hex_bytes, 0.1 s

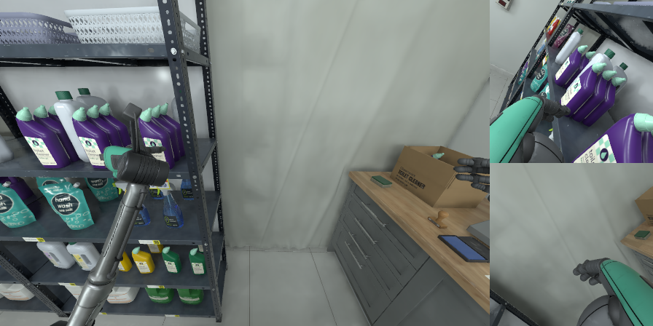R 398 152 234, -79 24 57, 58 0 81, 96, tips 15 -17 120, 22 111 122, 4 111 123, -13 112 119, -28 109 99. L -303 182 431, -11 26 96, 99 1 11, 96, tips 15 17 120, 20 -107 124, 4 -111 123, -13 -112 119, -28 -109 99. Base. Camera 300, 0 46 89, 100 0 0

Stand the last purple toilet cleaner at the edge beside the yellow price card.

8008008008008008000008008008008008008008008008008008008008008008007DF7F277A7D280180D000800800800800800800800800800800800800800800800800800800
